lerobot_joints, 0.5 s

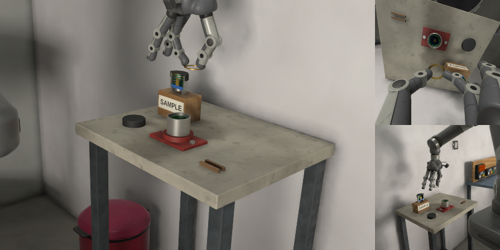R joints 45 26 59 102 -44 72 -109, 588 19 987, 7 2 -100, -34 94 0, 24, tips 0 -24 176, 30 101 174, 0 22 178, -30 100 174. Torso joints 667. Base. Camera -20 -857 1187, 54 78 -33, 83 -55 4
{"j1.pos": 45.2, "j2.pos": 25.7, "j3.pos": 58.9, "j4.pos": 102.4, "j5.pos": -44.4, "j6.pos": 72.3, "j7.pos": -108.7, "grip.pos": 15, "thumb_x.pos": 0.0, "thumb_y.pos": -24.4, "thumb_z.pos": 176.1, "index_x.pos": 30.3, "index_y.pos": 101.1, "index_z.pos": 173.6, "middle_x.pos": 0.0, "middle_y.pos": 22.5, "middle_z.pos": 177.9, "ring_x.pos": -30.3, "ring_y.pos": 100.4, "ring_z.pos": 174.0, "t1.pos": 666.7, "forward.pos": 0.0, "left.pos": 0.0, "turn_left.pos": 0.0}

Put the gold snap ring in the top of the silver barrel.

{"j1.pos": 53.9, "j2.pos": 23.8, "j3.pos": 60.1, "j4.pos": 117.1, "j5.pos": -41.1, "j6.pos": 57.8, "j7.pos": -105.6, "grip.pos": 6, "thumb_x.pos": 0.0, "thumb_y.pos": -19.3, "thumb_z.pos": 174.4, "index_x.pos": 30.3, "index_y.pos": 101.1, "index_z.pos": 173.7, "middle_x.pos": 0.0, "middle_y.pos": 15.5, "middle_z.pos": 175.4, "ring_x.pos": -30.3, "ring_y.pos": 100.7, "ring_z.pos": 173.4, "t1.pos": 666.9, "forward.pos": 0.0, "left.pos": 0.0, "turn_left.pos": 0.0}
